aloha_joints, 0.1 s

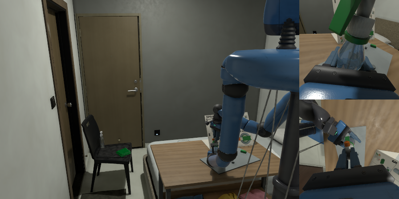R joints -31 22 87 0 -109 107, 492 31 1025, 0 0 -100, 97 24 0, 13. L joints -15 -1 58 132 -31 39, 518 10 898, 78 -61 -18, -62 -79 0, 56. Torso joints 843. Base. Camera -789 864 1735, 93 -24 -27, -26 -97 -2
[-0.262, -0.022, 1.011, 2.309, -0.547, 0.679, 0.60, -0.537, 0.376, 1.519, 0.006, -1.896, 1.863, 0.14, 0.843, 0.000, 0.000, 0.000]

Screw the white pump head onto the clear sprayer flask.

[-0.303, -0.033, 1.012, 2.500, -0.505, 0.522, 0.51, -0.536, 0.375, 1.519, 0.006, -1.893, 2.325, 0.08, 0.843, 0.000, 0.000, 0.000]
